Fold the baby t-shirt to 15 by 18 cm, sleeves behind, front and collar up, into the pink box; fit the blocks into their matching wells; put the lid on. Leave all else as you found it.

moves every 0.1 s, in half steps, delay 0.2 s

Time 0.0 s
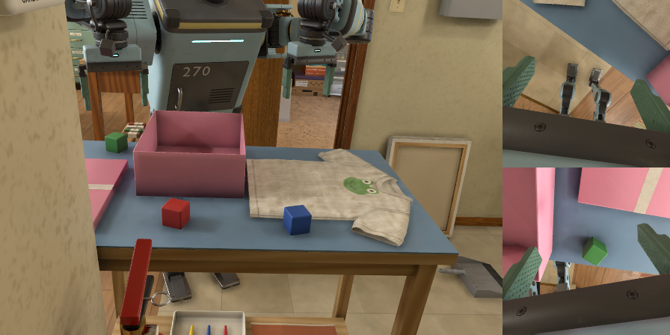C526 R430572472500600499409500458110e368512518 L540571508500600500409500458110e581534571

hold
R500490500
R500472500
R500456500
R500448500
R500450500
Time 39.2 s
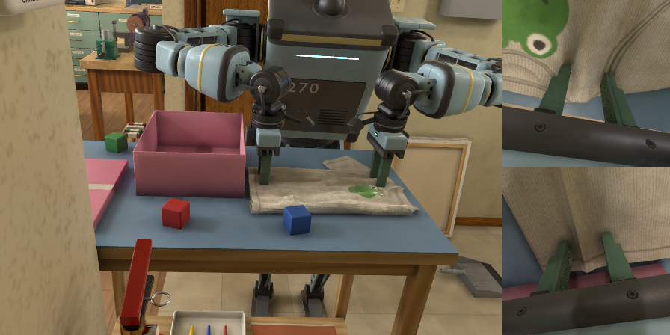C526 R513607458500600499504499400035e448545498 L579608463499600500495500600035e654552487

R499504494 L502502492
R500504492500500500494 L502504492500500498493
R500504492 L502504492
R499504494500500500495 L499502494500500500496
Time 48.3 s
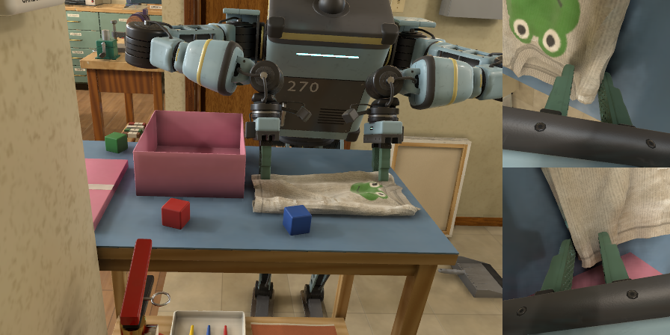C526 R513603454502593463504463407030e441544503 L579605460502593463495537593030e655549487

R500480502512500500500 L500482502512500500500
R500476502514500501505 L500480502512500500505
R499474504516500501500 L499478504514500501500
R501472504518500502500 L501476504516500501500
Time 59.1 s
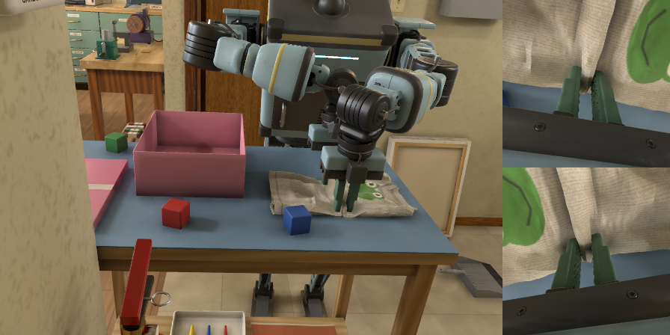C526 R551606456501600491400500495011e479539486 L552607429500600508600500505009e606551481

L506504499
L504504499
hold
R500506500500500500495 L502504498500500498495
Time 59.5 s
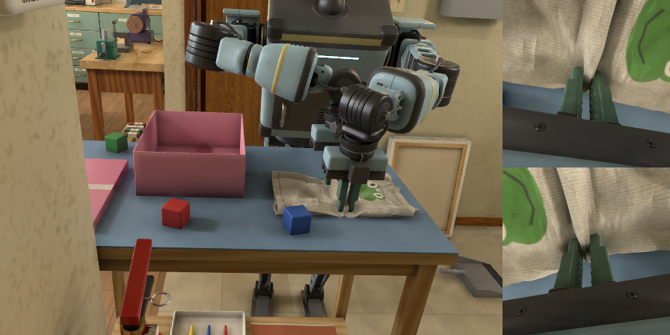C526 R552606456501600491400500495010e480540485 L553607429499600508600500505009e606551481

R502506500500500500495 L504504499500500498495
hold
hold
hold
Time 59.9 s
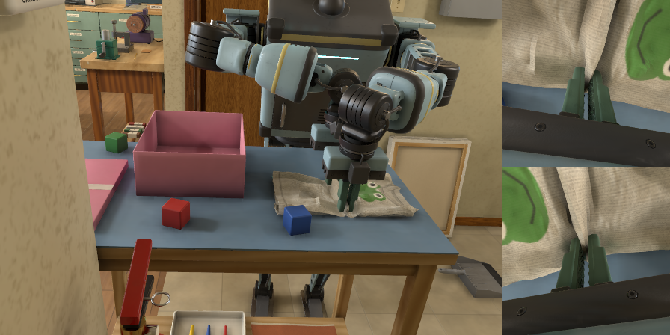C526 R552606456501600491400500495007e480539485 L553607429500600508600500504006e606551481

hold
R502498500 L504496499
R504490499 L506488499
R506484499 L506482499
R508480500e506484501 L508478500
R510476500e512478500 L512476500
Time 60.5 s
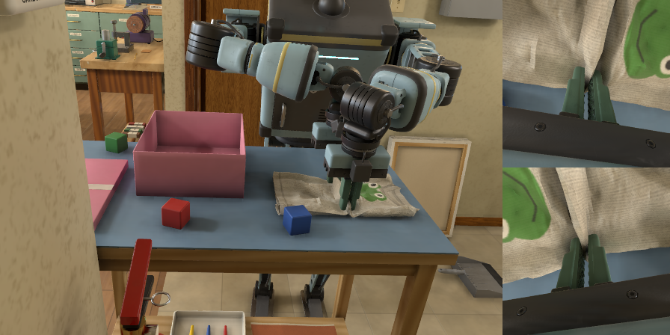C526 R553605456501600491400500495007e480539485 L554606429500600508600499504006e607551481

R514476501e512482500 L516476501
R520476502e519490498 L520478502
R524476501 L522474501
R524476501 L524474501
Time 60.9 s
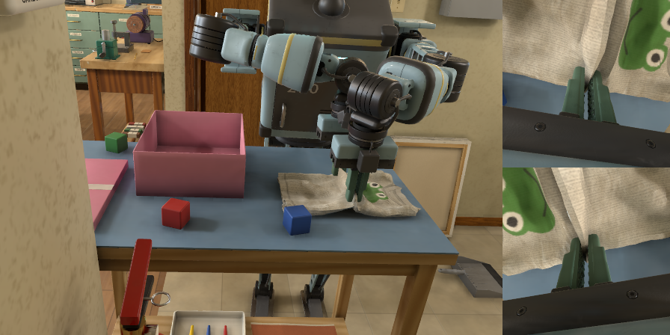C526 R555599456501600491400500495007e482535485 L557600429500600508600499505006e610549480

R526472501 L526474501
R526470501 L526472503
R524470501 L524470503
R524470501 L524468501
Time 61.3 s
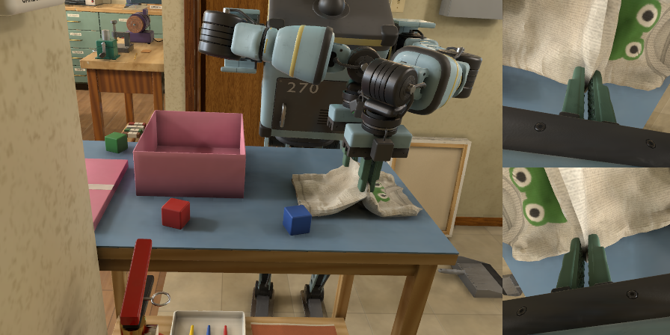C526 R561593457501600491400500495007e487533485 L562595430500600508600499505006e616546480

R524468501 L524468501
R524466501 L524466501e520480502
R524466501 L522466503e518478502
R522466501 L522466503e516476501
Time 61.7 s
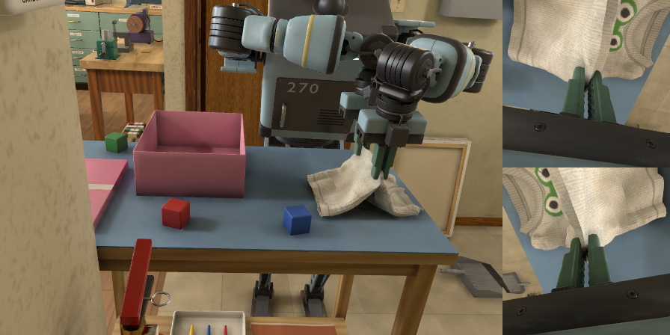C526 R566587457501600491400500495007e492530486 L567588430500600508600499504006e621543480

R520466500 L522466503
R520464500 L520462500
R520466502 L520466502
R518464502 L516466503
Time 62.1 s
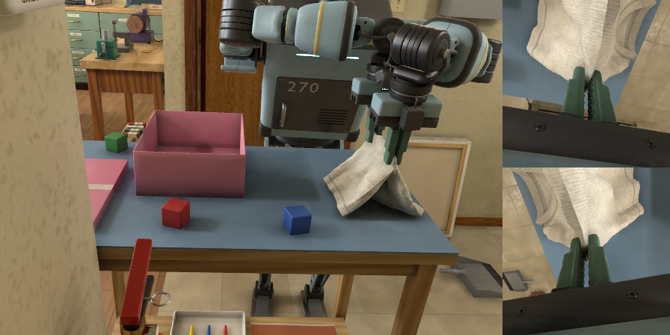C526 R571579457501600492400500496007e498527486 L573580430500600508600499505006e625538481

R514466503 L512466502
R507468504 L507468504
R504468503e506476509 L504468503
R501470504e504476509 L501470504
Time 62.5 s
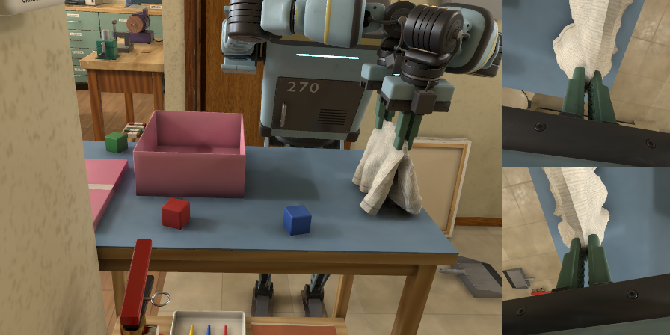C526 R575571458501600492400501495007e502523488 L576572431500600508600499504006e628534481

R499472506e503484507 L501472506e502476502
R499474506 L499474506e502470509
R499476506 L499476506e499476506
R499478506500500502500 L499478506e501484506
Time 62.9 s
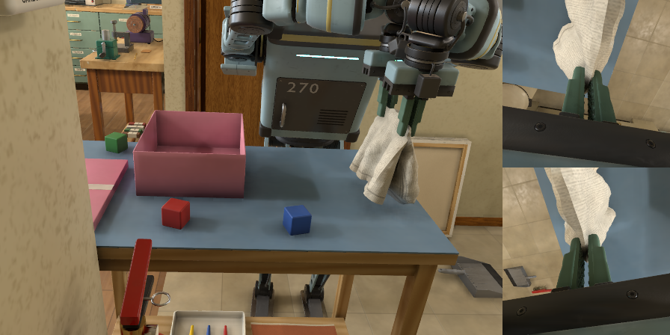C526 R575565459501600491400501495007e503519489 L576566432500600508600499504006e627530482

R499482504 L501482506
R502490502 L501488504
hold
hold
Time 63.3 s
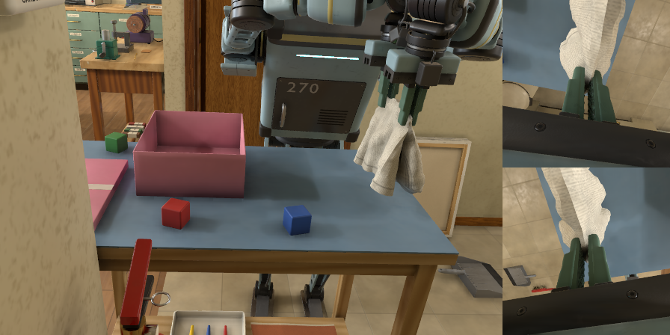C526 R575560460500600491400500495007e503517490 L576562433501600508600499505006e627526483

hold
hold
hold
hold
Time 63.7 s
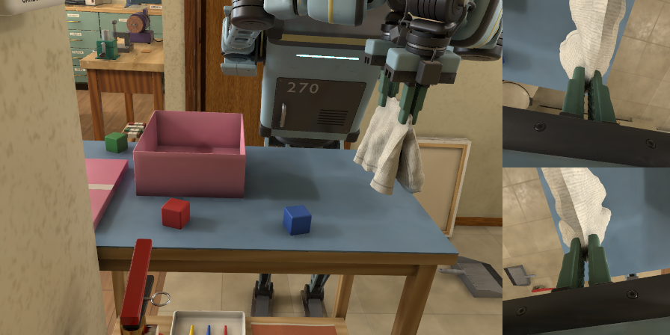C526 R575560460500600491400500495007e503516490 L576561433501600508600499505006e627526483

hold
hold
hold
hold
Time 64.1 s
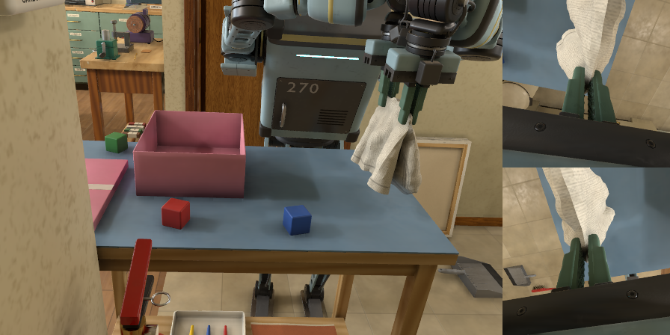C526 R575560460500600491400500495007e503517490 L576561433501600508600499505006e627526483

hold
hold
hold
hold
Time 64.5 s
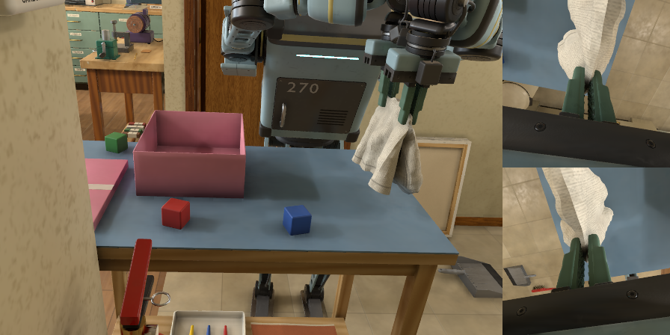C526 R575560460500600491400500495007e503517490 L576561433501600508600499505006e627526483

hold
hold
hold
hold
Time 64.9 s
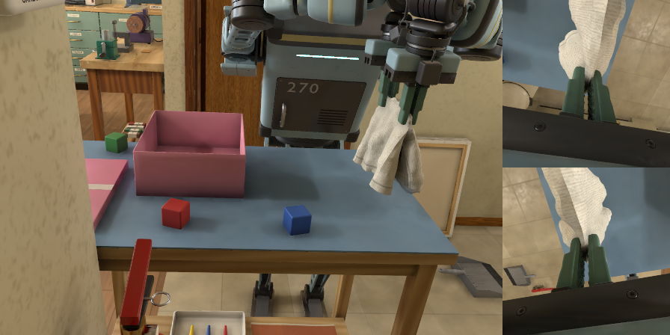C526 R575560460500600491400500495007e503517490 L576561433501600508600499505006e627526483

hold
hold
hold
hold
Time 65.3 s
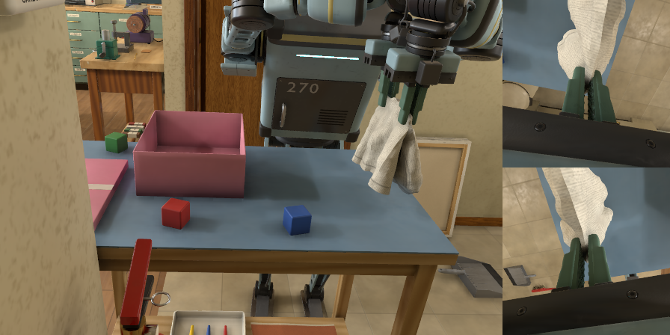C526 R575560460500600491400500495007e503517490 L576561433501600508600499505006e627526483

R502500511 L502500509500498502500
R506500520 L506502520e526490503
R509500526500498500500 L511502527e533488507
R508500530 L510500531500498500500e533492507
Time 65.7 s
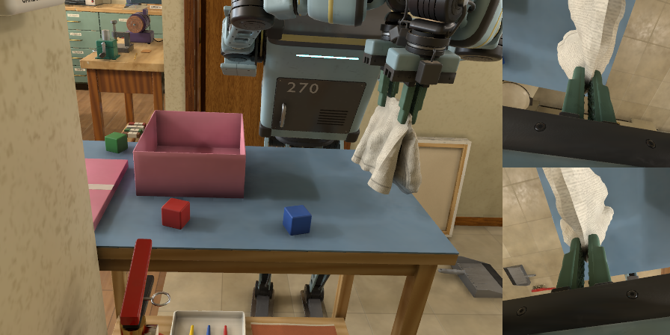C526 R575560461500600491400500495007e503516490 L576561435500600508600500505006e629526483

R507502534500498500500 L511502535e537496508
R511502537 L513502537502498500500e537498508
R512502539500498500500 L514502540502498500500e535500507
R512500541 L514502542500498500500
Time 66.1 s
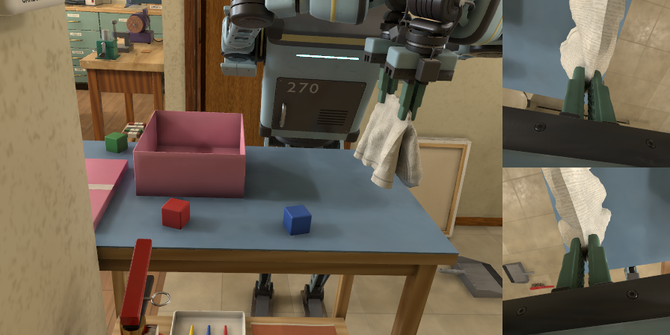C526 R577560467500600491400500494007e503515491 L578562441500600508600500506006e636524485

R511502545500498500500 L513502546500498500500
R513502546500496500500 L515502546500496500500
R513502546 L515502546
R513502546502498500500 L515502544502498500500
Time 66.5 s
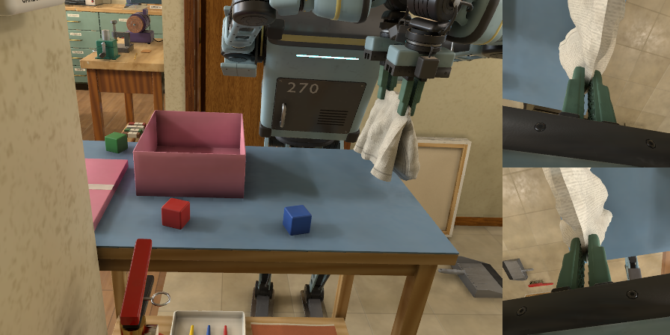C526 R580561478501600491400500492007e504514491 L582562451500600508600500508006e645525487

R511502545 L515502544502498500500e534496515
R511502543500496500500 L513504544
R512502541 L512502541500498500500
R511502537e509490506 L513502537500496500500
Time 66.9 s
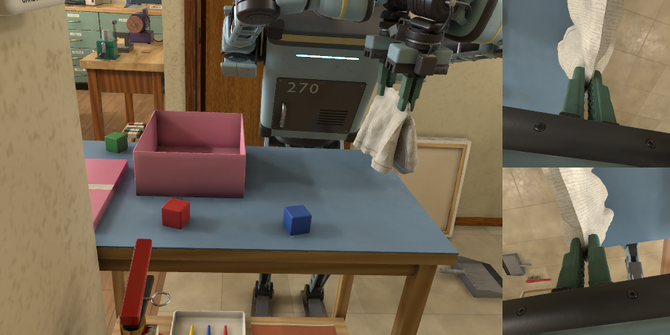C526 R583561487501600491400500490007e506513492 L585563461499600508600500510006e653525490

R510502533500498500500e509488508 L513500533
R508502532 L510500531
R506502528 L508502528502498500500
R506500522 L508502522
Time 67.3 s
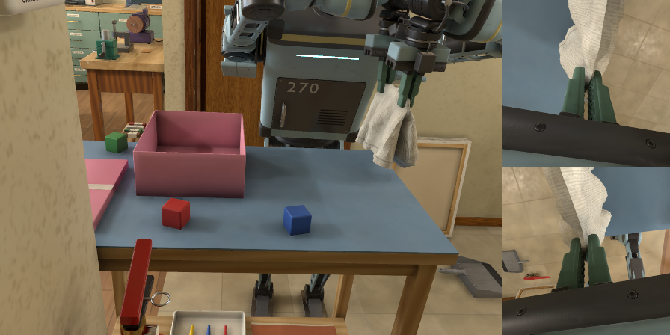C526 R585562496501600491401500488007e508511494 L588563469499600508599500512006e658525493

R504500511 L503502513
R502500502500498498500 L501500504
R500500500
hold
